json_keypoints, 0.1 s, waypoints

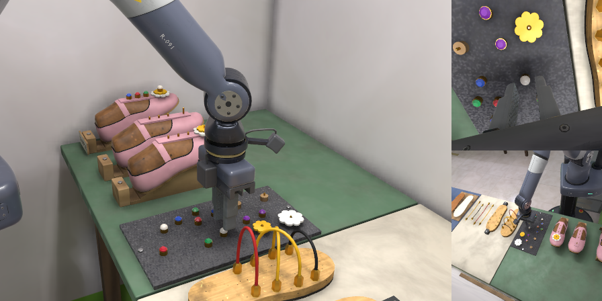R 415 -306 47, 1 0 -100, -26 -97 0, 24. Camera -65 -781 508, 64 63 -44, 71 -70 2
{"arm": {"points": [413.5, -305.8, 166.8, 420.3, -284.3, 46.8, 408.7, -327.0, 46.7]}}

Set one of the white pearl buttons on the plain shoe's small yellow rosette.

{"arm": {"points": [413.8, -303.4, 160.6, 420.6, -283.1, 40.5, 408.7, -325.7, 40.8]}}
